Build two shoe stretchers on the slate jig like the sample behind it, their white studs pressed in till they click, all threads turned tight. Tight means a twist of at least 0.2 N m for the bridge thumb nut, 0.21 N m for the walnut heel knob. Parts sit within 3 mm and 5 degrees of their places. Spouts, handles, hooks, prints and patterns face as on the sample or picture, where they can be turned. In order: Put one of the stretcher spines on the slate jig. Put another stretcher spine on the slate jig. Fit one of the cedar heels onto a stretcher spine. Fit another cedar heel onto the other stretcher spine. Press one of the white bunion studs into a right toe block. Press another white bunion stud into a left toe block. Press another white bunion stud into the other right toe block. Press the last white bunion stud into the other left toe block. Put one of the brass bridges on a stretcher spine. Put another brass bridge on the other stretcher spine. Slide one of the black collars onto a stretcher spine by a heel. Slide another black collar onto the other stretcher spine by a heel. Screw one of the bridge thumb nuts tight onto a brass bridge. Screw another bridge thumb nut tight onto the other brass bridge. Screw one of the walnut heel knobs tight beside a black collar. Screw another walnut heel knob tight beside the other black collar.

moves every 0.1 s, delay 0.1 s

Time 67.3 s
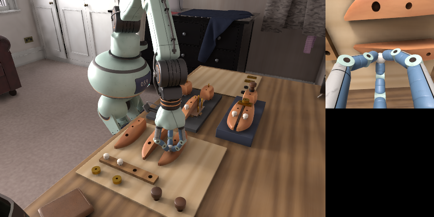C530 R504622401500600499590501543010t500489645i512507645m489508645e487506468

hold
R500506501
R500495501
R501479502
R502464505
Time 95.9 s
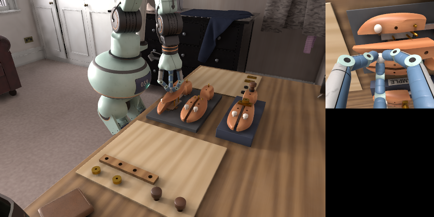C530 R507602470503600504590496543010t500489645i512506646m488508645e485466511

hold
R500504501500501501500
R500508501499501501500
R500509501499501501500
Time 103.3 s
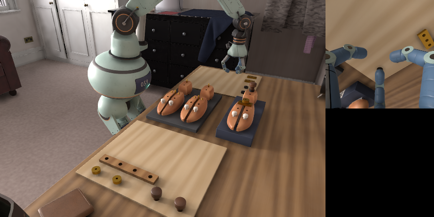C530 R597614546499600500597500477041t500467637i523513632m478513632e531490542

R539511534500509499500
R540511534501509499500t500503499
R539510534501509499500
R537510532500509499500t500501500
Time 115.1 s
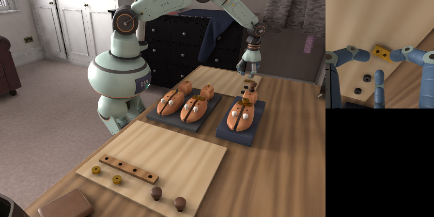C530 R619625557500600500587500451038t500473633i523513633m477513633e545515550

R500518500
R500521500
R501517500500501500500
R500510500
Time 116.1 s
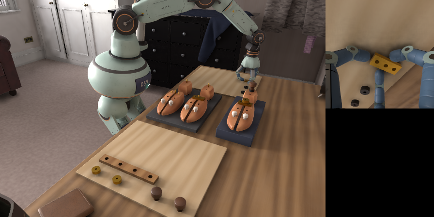C530 R619634557500600500587500450036t500475633i523513633m477513633e547521550

Rt500503500i495497500m505497500
Rt500503500i495497500m504497500
Rt500500499i499500500m500499500
Rt500500498i497499498m503499498
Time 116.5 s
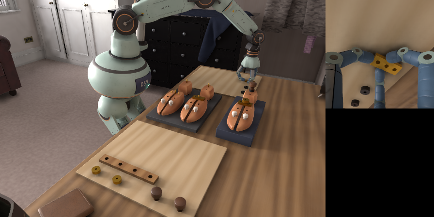C530 R619634557500600500587500450024t500480633i518510633m482510633e547521550

Rt500501498i496498497m505498497
R499495500
R499486499
R491479494
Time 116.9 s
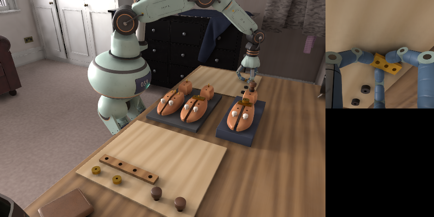C530 R618632557500600500587500450024t500480632i518509633m483509633e547521550

R478477486
R467479480
R460484476
R458488474
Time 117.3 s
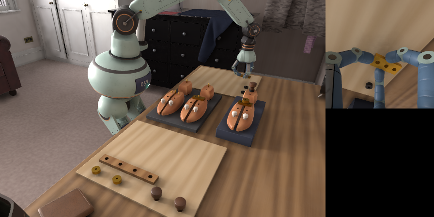C530 R610624552501600500587499450024t500480632i518509633m483509633e541506547

R457489473
R457489473
R457489473
R457489473i495499497
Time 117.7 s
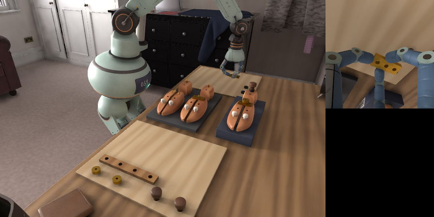C530 R588618539501600500587499450024t500480632i518509633m483509633e531491540

R457489473
R458489474
R457489473
R457489473t500501500m505499497
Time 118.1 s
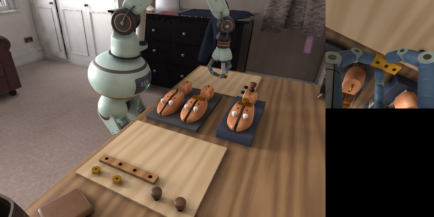C530 R571613529501600500587500450024t500480632i518509633m483509633e520479534

R457489473
R458490474
R457489473
R457489473
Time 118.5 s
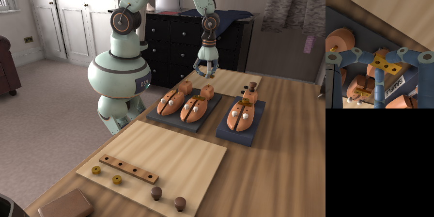C530 R549608516501600500587500450024t500480632i518509633m483509633e508471529

R458489474
R457489474
R457489473
R458491473
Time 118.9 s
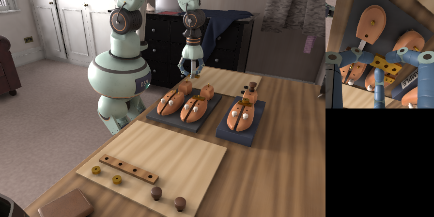C530 R530603505501600500587500450024t500480632i518509633m483509633e495464526

R458494473
R464505477
R475520484
R486528490
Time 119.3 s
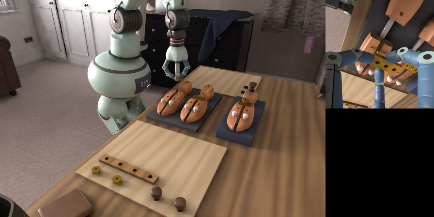C530 R513603495501600500587500450024t500480632i518509633m483509633e486461524

R495524496
R499514499
hold
R500501500
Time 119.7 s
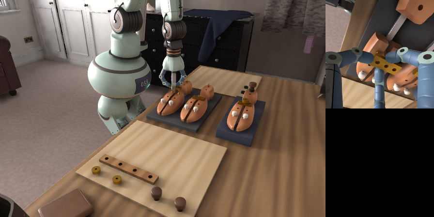C530 R510612493500600500587500450024t500480632i518509633m483509633e492466516

hold
hold
R501502500
R500504500
R500504500
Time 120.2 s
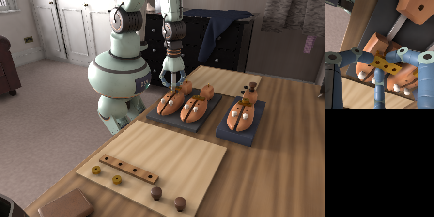C530 R511612493500600500587500450024t500480632i518509633m483509633e493467515

R500504500500499500500
R500505501
R500505500
R500506500
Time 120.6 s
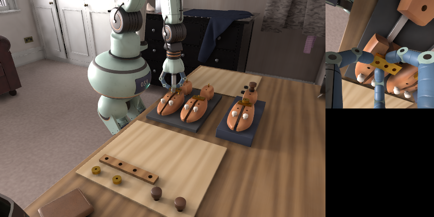C530 R511615493500600500587500451024t500480632i518509633m483509633e495468514

R500507500
R500507500
R500505500
R500503500
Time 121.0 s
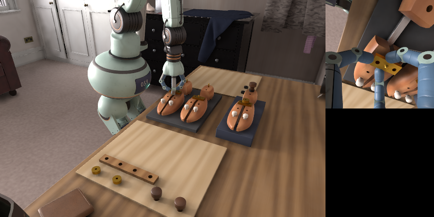C530 R511618493500600500587500451024t500480632i518509633m483509633e497470511

R500501500
hold
hold
Rt500501500i497499499m503499499
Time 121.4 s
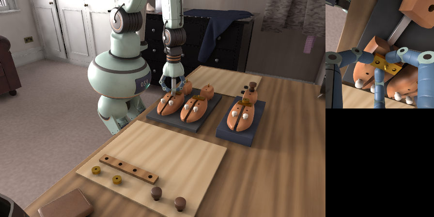C530 R511618493500600500587500451024t500480632i518509633m483509633e497471511

Rt500499500i499500500m501500500
Rt500498500i502501500m498501500
Rt500496500i504502500m496502500
Rt500496500
Rm497502500
Ri501501500
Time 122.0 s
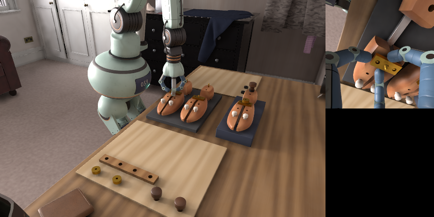C530 R511618493500600500587500451032t500476633i521511633m479511633e497471511

hold
R501495500i500501500
R501485501
R509478505
R522477511
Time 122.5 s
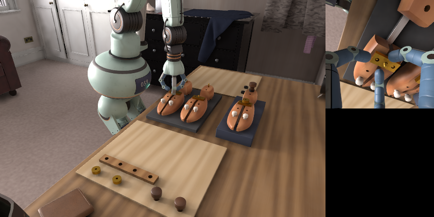C530 R511615493500600500587500451034t500475632i521512633m478512633e495469513

R536483516
R545493520
R549499522
R549500522
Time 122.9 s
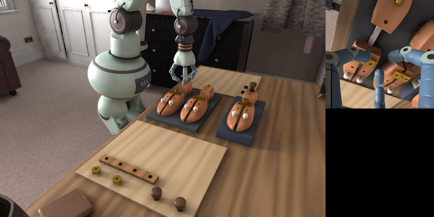C530 R525608500499600500587500451034t500475632i521512633m478512633e496466522

R549501523
R550501523
R550501523
R550501523
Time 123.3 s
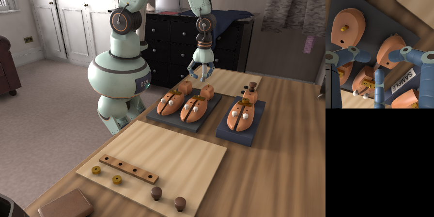C530 R545608508499600499587500451034t500475632i521512633m478512633e506470526

R550500523
R549500522
R549501522
R549501522
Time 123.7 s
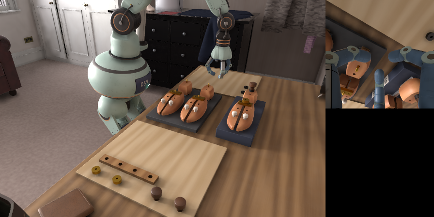C530 R570609519499600500587500451034t500475632i521512633m478512633e517477530

R549500522
R549500523
R549503523
R547508521
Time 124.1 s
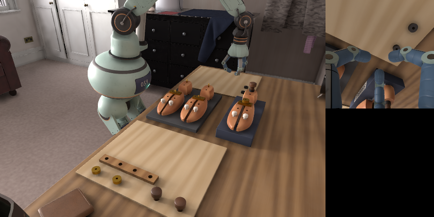C530 R589609527499600500587500451034t500475632i521512633m478512633e528487535

R539518517
R526530511
R514532506
R505526502
